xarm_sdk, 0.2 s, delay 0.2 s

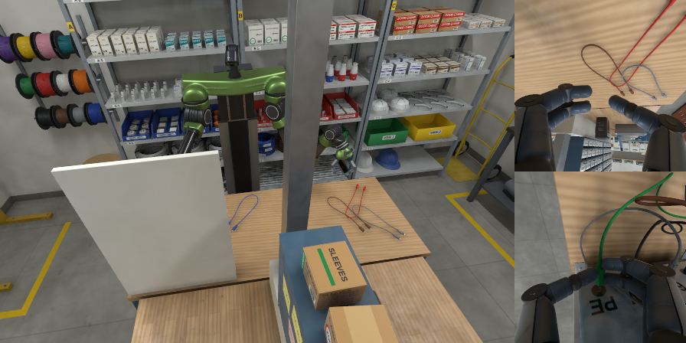R 726 -508 113, 10 26 -96, -12 96 24, 5, tips 0 -11 127, 12 11 129, -12 10 130. L 433 498 149, 47 -18 -86, 34 94 0, 21, tips 0 20 130, 12 -19 131, -12 -19 130. Base. Camera 1507 -76 1113, -77 9 -63, 14 99 -3
right.set_servo_cartesian([725.8, -507.9, 112.8, 165.8, 7.3, -174.8])
right.set_gripper_position(33)
right.move_thumb(0.0, -11.5, 126.5)
right.move_index(11.5, 10.5, 129.4)
right.move_middle(-11.5, 10.4, 130.0)
left.set_servo_cartesian([432.8, 498.3, 149.2, -179.8, 30.2, 160.0])
left.set_gripper_position(143)
left.move_thumb(0.0, 19.6, 129.6)
left.move_index(11.5, -18.7, 130.6)
left.move_middle(-11.5, -18.9, 130.2)
base.move(0.0, 0.0, 0.0)

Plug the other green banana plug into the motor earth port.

right.set_servo_cartesian([733.7, -508.2, 113.0, 166.0, 7.2, -175.0])
right.set_gripper_position(0)
right.move_thumb(0.0, -3.7, 122.5)
right.move_index(11.5, 3.7, 125.9)
right.move_middle(-11.5, 2.7, 125.8)
left.set_servo_cartesian([432.8, 498.5, 149.1, -179.7, 30.2, 160.0])
left.move_thumb(0.0, 19.5, 129.6)
left.move_index(11.5, -19.6, 131.1)
left.move_middle(-11.5, -19.6, 130.5)
base.move(0.1, 0.0, 0.0)
